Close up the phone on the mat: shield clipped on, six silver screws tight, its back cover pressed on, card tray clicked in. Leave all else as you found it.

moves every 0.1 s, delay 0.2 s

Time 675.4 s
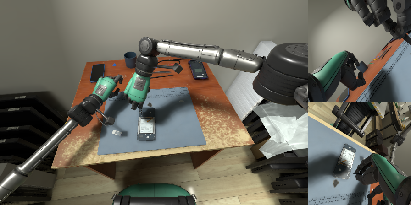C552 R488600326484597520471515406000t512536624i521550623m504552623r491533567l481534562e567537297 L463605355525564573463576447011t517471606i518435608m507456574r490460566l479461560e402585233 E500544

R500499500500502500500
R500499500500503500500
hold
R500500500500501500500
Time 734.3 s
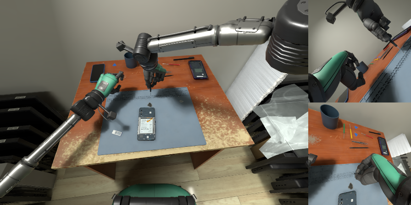C552 R498600351488598482549521584000t516537624i521549622m504549619r491533567l481534562e561518298 L463605360525564573463576446010t517471607i518435608m507456574r490459565l479460559e404585238 E500544

hold
R500500500
hold
R500500501
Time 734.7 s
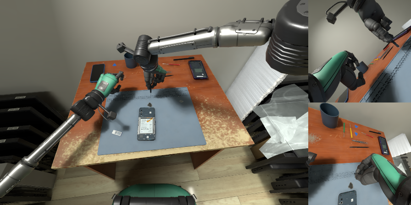C552 R498601351488598482549521584000t516537624i521549622m504549619r491533567l481534562e561518298 L463605360525564573463576446010t517471607i518435608m507456574r490459565l479460559e404585238 E500544

R500500501
R500499500
R500497500
R500496500
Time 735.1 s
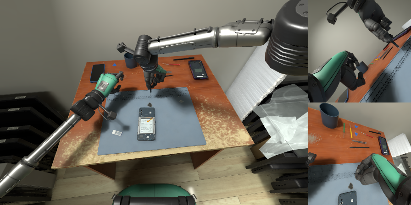C552 R498601352488598482549521584000t516537624i521549622m504549620r491533567l481534562e560519298 L463605360525564573463576446010t517471607i518435608m507456574r490459565l479460559e404585238 E500544

R500495500
R501495500
R501494500
hold
